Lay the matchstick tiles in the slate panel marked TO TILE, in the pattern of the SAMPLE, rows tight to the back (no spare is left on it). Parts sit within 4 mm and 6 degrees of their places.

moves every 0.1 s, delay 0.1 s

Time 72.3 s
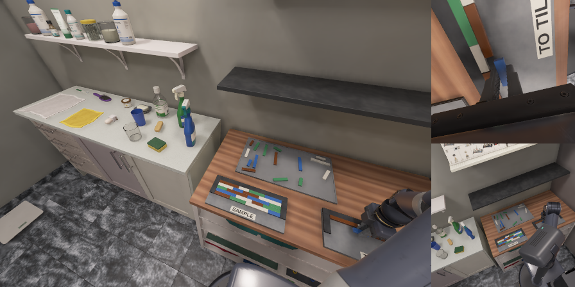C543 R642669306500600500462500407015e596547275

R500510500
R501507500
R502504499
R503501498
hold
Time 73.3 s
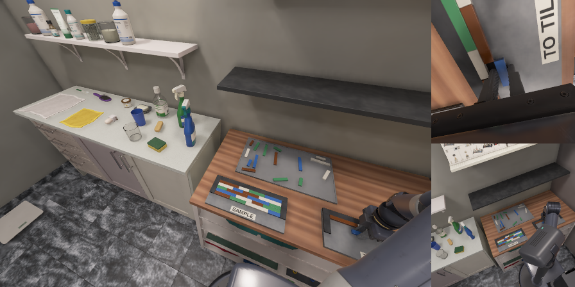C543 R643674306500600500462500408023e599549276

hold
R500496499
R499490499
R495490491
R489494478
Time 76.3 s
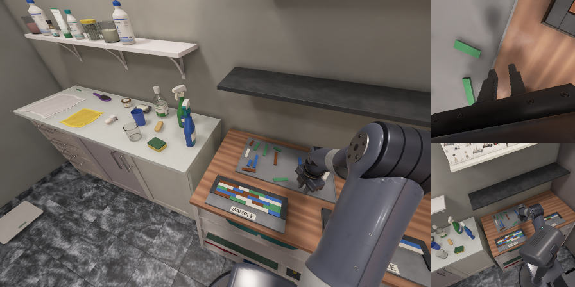C543 R598665352509600503530500405022e572546294

R468499541501484498500
R467499542502484498500
R467499541502484498500
R466499543502483499500
R467500542501484499500
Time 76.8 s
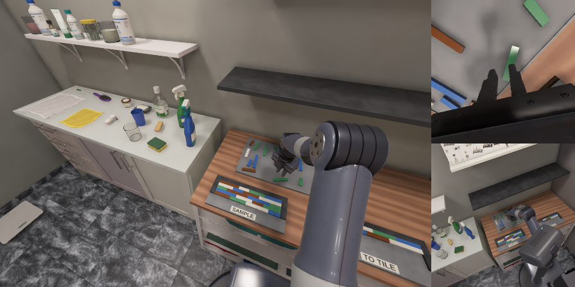C543 R580665375512599508558500418022e562553305

R467501542502484499500
R467501541502484499500
R467501542502483499500
R467501542503483499500
R468501541503484499500
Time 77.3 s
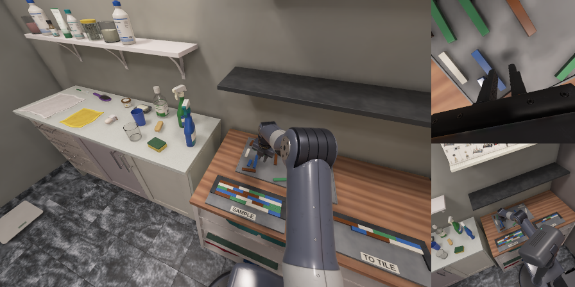C543 R562666398510598514580500440022e553564316

R469502539502485499500
R472504535502486499500
R480503525502490499500
R491500511
R498498502501499500500
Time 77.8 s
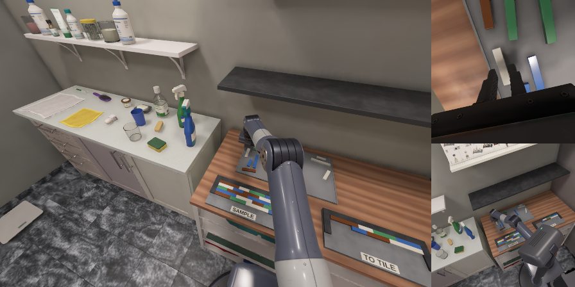C543 R548667416509598519592500461022e546581325

hold
hold
hold
R502507499500499501500
R502515499
R502516499
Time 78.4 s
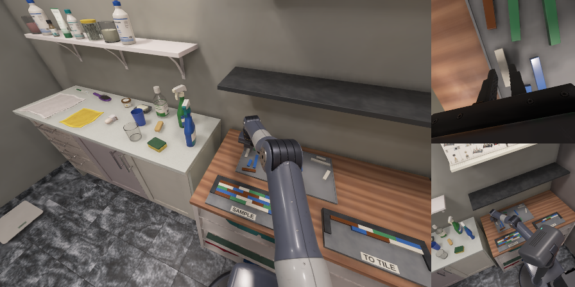C543 R548670417508598519592500462022e546582326

R500512499
R500507498
hold
hold
hold
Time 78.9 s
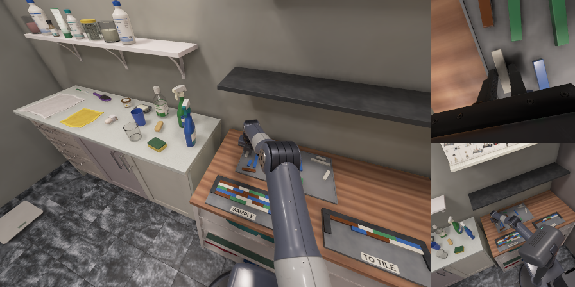C543 R548674416508598519592500462022e546585327

R501499499500500501478
hold
hold
R500499499
R500498499
R500491499
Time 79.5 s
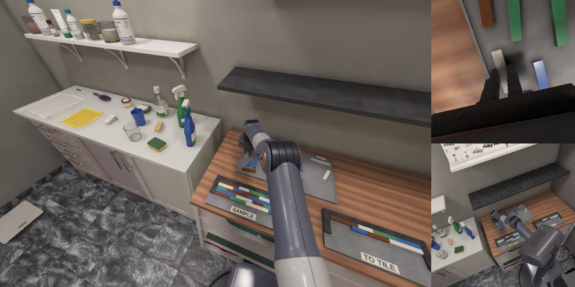C543 R548674417507598519592501462015e547585327

R502483497501501500500
R511483484500506500500
R522489470500512500500
R529491461500516500500
R531492458499517500500
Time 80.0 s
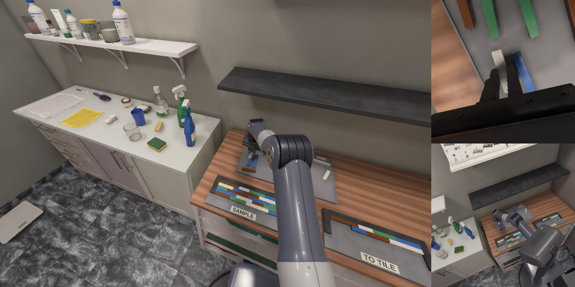C543 R554668408509598519587502451015e548575322

R531493457499517500500
R531495457500518500500
R531495458500518500500
R532495458499517500500
R533496456499518500500
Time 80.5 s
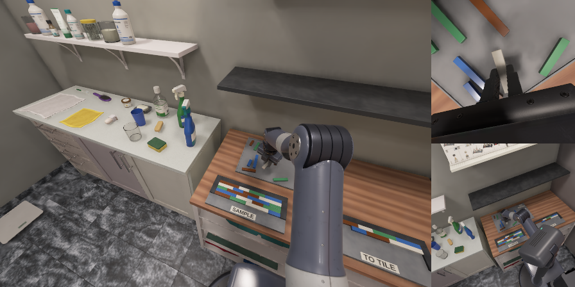C543 R571666386514598515566502425015e555558311

R531497457500518500500
R532497456500518500500
R532498456499517500500
R532499457499518499500
R532499457499518499500
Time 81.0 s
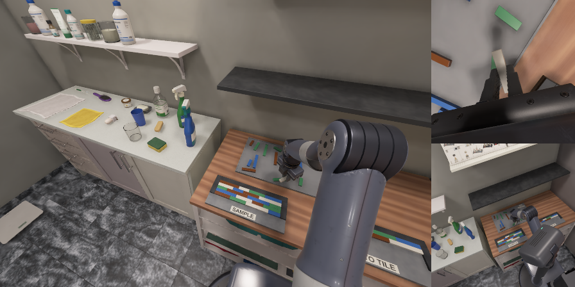C543 R589665363518598509538501407015e563549300

R531499458500517500500
R531500457500518500500
R531501458500518500500
R531502458499517500500
R532503457499518500500
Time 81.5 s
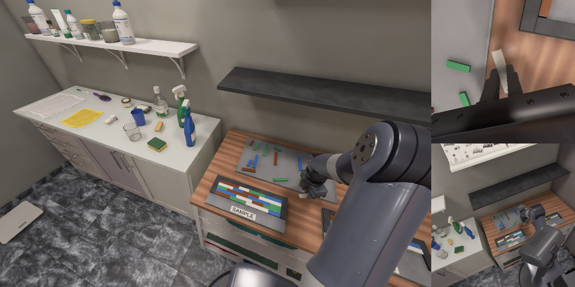C543 R606665340520598502505501400015e570543290

R532503457500518500500
R532503457500518500500
R531504457499517499500
R528505462499516499500
R524506467500514500500
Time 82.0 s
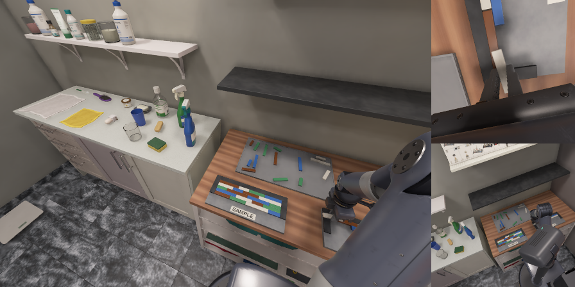C543 R623667318519598495472501404015e579542282

R514504480500508500500
R504501493
hold
hold
hold
hold
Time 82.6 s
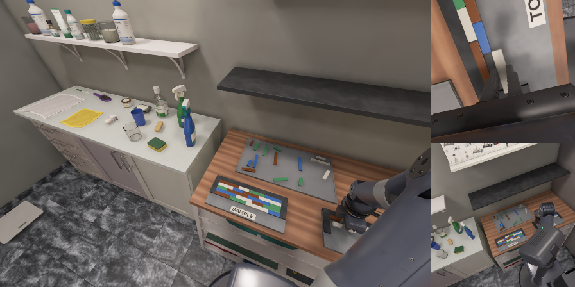C543 R628669311519598493463500407015e584542279

R499500501
hold
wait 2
R500504499500501500500
R500509499
R500510500
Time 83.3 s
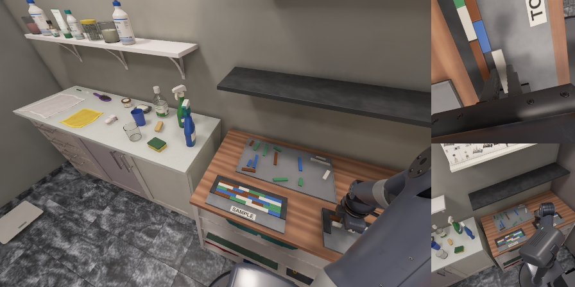C543 R628670311518598493462500407015e584543280

R499507501500500499500
R500503502
R501500502
hold
R500500500
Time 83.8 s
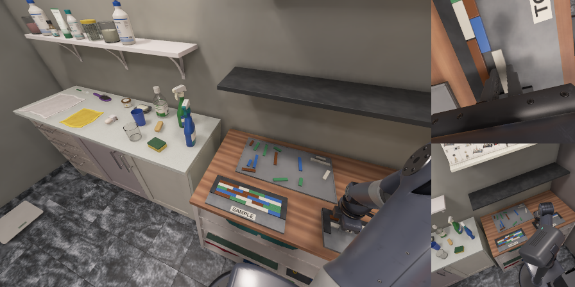C543 R628673312519598493462500407015e586545282

hold
R500499500
R500499500500500500510
R500500500500500500507
hold
hold
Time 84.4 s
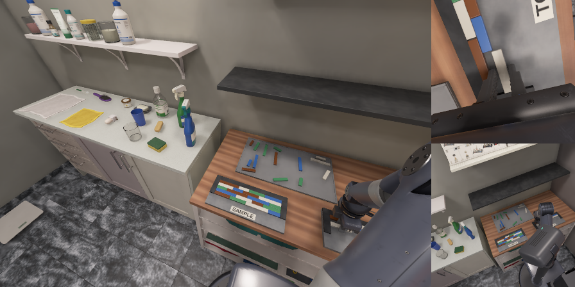C543 R628673312519598493462500407022e586545283

R500498499
R499493499
R498489496
R495491484
R492497473
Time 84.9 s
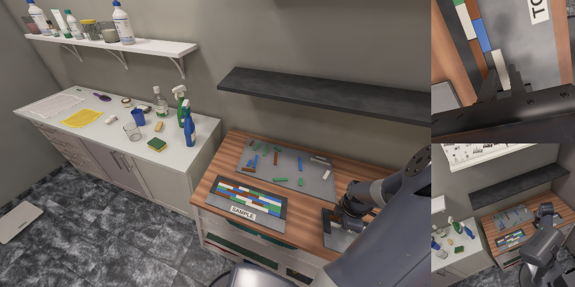C543 R627670311519598493462501408022e584543281

R493504479
R498509494
R503507507
R506502513
R505500511
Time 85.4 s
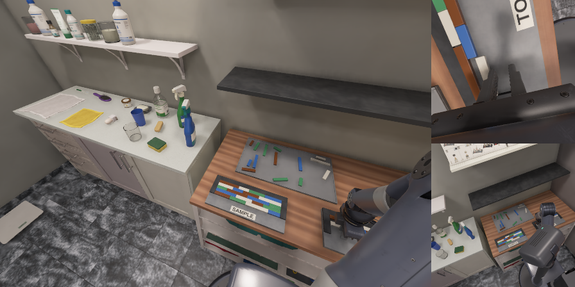C543 R626672307519598493462501408022e585542279

R502499504
R497494495
R495490489
R496492490
hold
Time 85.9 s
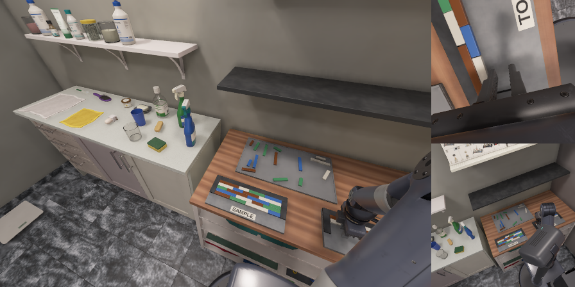C543 R626670306519598493462501407022e584542278

hold
R500499500
R499498502500502500500
R496495513501511501500
R493493525501520502500
R491492533502525503500
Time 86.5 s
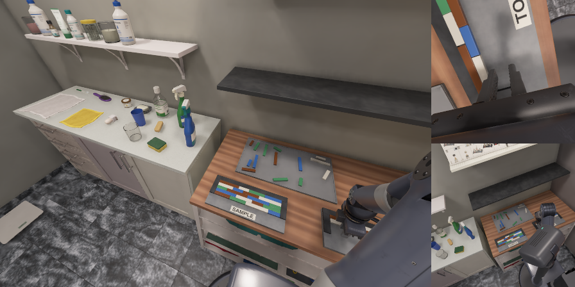C543 R625669308518598492456501410022e582541278

R490493536502527503500
R490494536502528503500
R490495537503528502500
R490497536504528502500
R490498536504528502500
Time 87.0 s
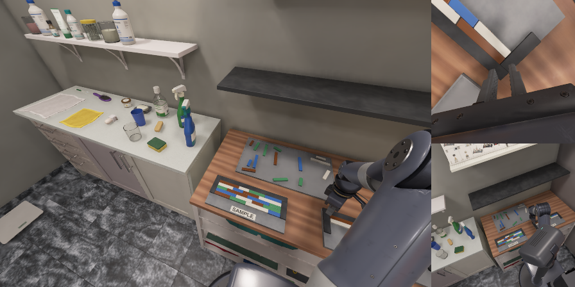C543 R620665327508599489418500443022e581545287

R490498536504528502500
R489499536504528501500
R490501535504528500500
R490502536504529500500
R490503536504529500500
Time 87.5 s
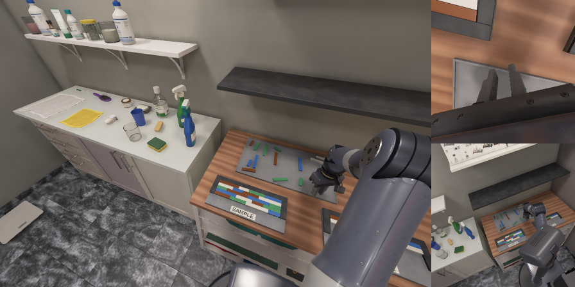C543 R614665347501600493400500492022e581551296

R490503536504528500500
R490505533504526499500
R492505527503522499500
R495503516502514500500
R499501505
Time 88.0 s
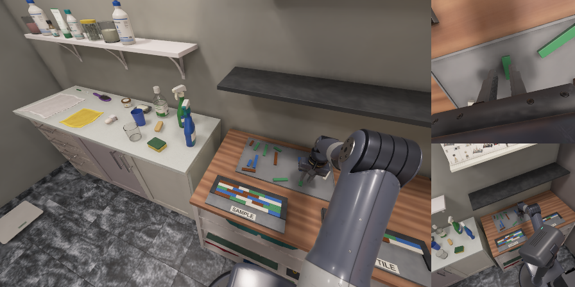C543 R609667365500600499409500541022e579559304

hold
hold
R500499499
hold
hold
R500498498
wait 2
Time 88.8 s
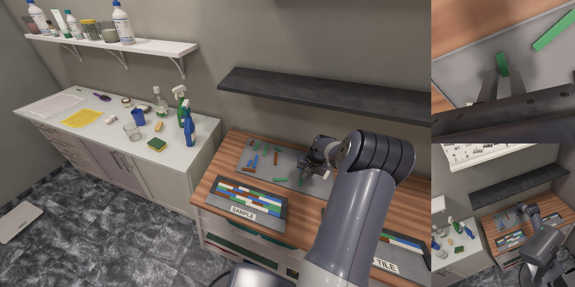C543 R609668367499600500411499545022e579559305

hold
R500508499501500499500
R499516499
R499517499
R500513499
R500507498
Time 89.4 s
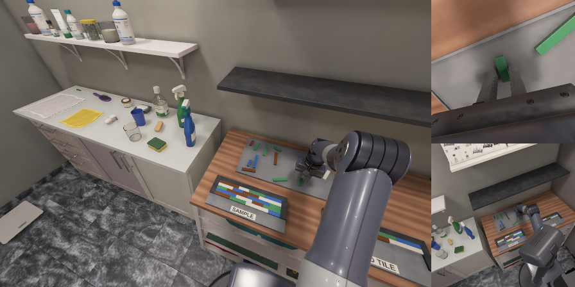C543 R608673367500600501411500545022e580561307

R500502498
R500499499
hold
R500499499500499500478
hold
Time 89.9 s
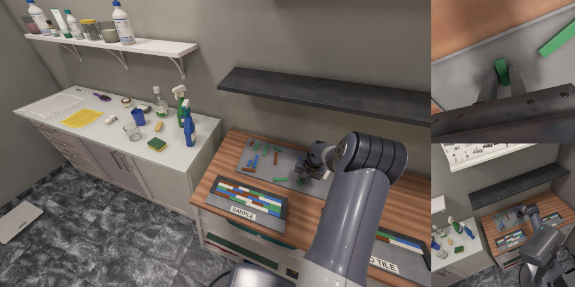C543 R608675367500600501411500545021e580562307

R500499499500500500500
hold
R500498499
R500491499
R500483497500498500500
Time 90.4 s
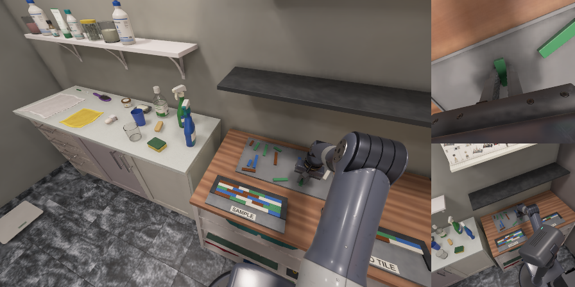C543 R608675366500600501410500544015e580562307

R503482486500490500500
R507486475500481500500
R509488468500475500500
R508490466500472500500
R509492464500471500500
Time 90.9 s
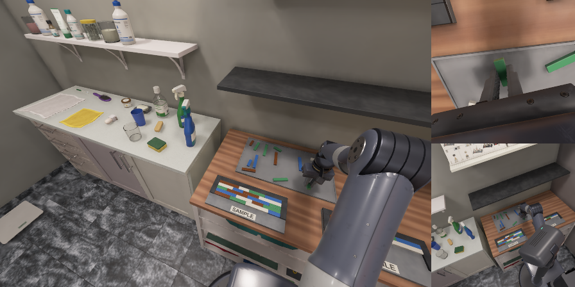C543 R611667356500600501401500516015e580555300

R509493465500472500500
R509495465500472500500
R509496465499471500500
R509498465499471500500
R509500464500471500500
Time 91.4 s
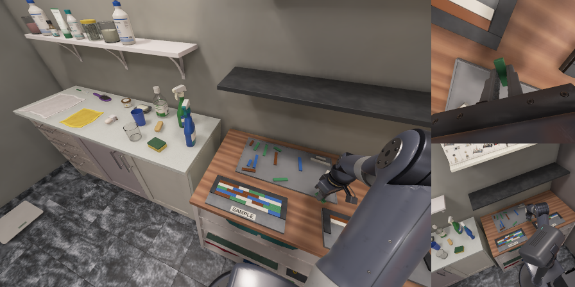C543 R616664337500600501407500463015e582547289

R509502465500472500500
R509503465500471500500
R509504466500471500500
R509506466499472500500
R508508468499474500500
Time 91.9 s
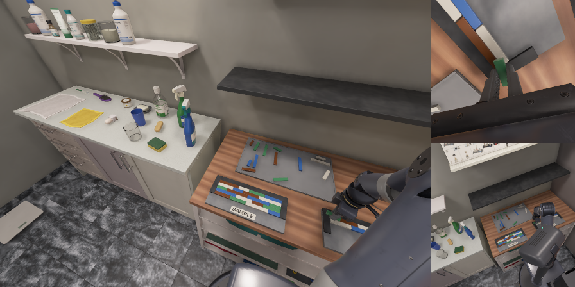C543 R621666319499600501439500421015e584543280

R507509472500477500500
R504506483500486500500
hold
hold
hold
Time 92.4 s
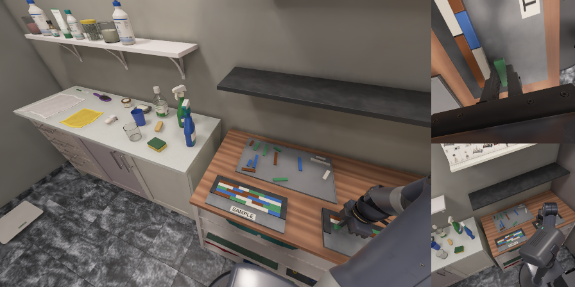C543 R624669309499600500463500407015e587542276

hold
hold
hold
R500500500
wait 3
R499505500501500499500
R499510500
R499510500
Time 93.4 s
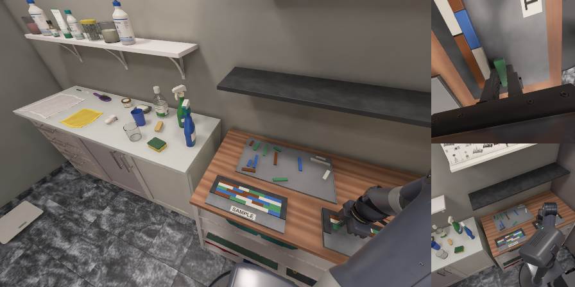C543 R624671310500600501463501407015e588543277

R499507501500501500500
R498503501
R498501501
R498500500
hold
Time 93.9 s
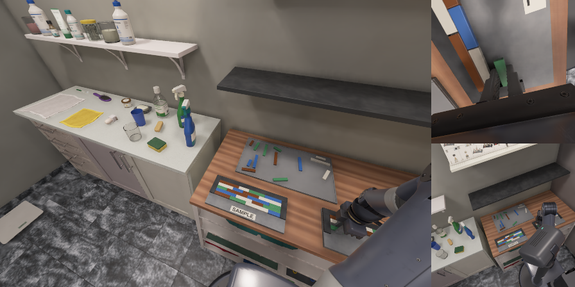C543 R623674310500600501462501408015e589544279

hold
R499500500500500500510
R499500500500500500504
hold
hold
R500496499
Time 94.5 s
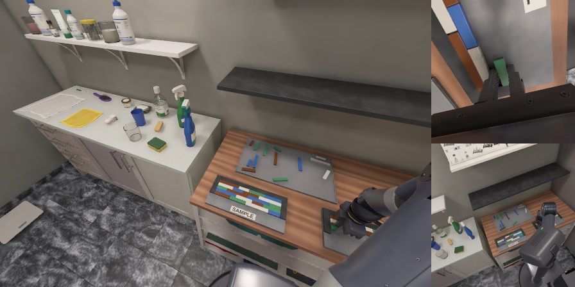C543 R623674310500600501462501408019e589544279

R500490499
R497489491
R492494478
R491501476
R495507488
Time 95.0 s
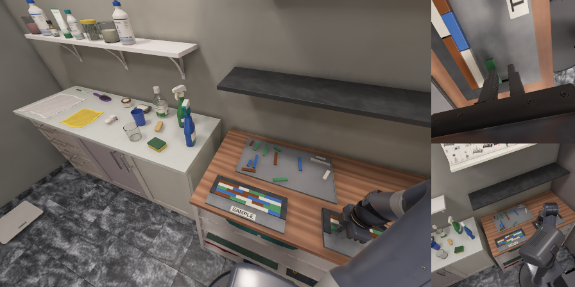C543 R621671304500600501462501408019e586541275

R500508501
R504505511
R504501512
R502500507
R499496499
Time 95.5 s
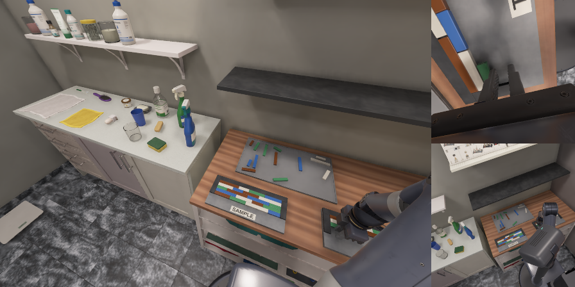C543 R622673307500600501462501408019e588543276

R496491491
R495490489
hold
R499499498
hold
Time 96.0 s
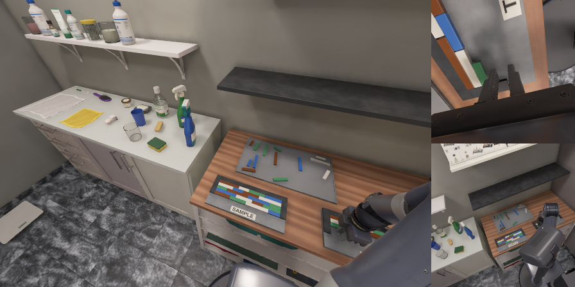C543 R620670304500600501462501408019e586540274

hold
R496496518501509502540
R492493538503518503500
R490493548503522504500
R490494550504523505500
R490495551504524505500
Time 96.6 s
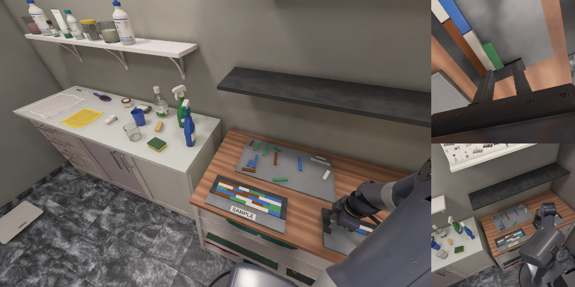C543 R618668317496600504443501418037e584542278

R489495551505524505500
R488495552506525504500
R489496552506525503500
R489497552506525503500
R490497552506524503500
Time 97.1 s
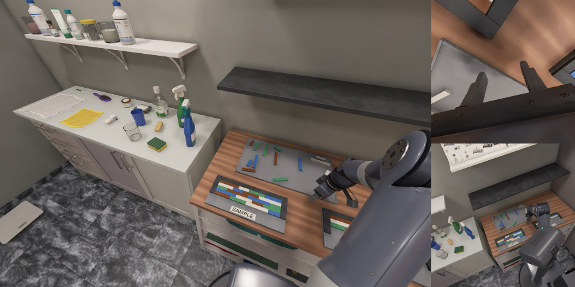C543 R612666345493599515412501452059e582547289

R489497553507525502500
R489497551507525501500
R489497551507525501500
R490499551507525500500
R490500552507525500500
